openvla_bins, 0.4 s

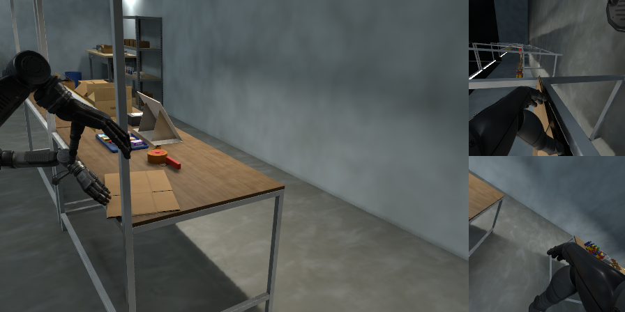R -306 -2 845, 4 93 36, 94 -15 31, 96, tips 15 -12 123, 21 106 124, 4 106 125, -13 107 122, -28 104 102. L -546 172 1561, 63 62 47, -37 -29 88, 90, tips 15 6 124, 21 -99 126, 4 -99 125, -13 -100 122, -28 -100 105. Base. Camera 1491, 5 -94 -32

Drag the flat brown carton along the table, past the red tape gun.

128 128 128 128 128 128 255 128 128 128 128 128 128 128 128 128 128 128 128 128 128 128 168 130 128 130 110 123 239 128 128 128 128 128 128 128 128 128 128 128 128 128 128 128 128 128 128
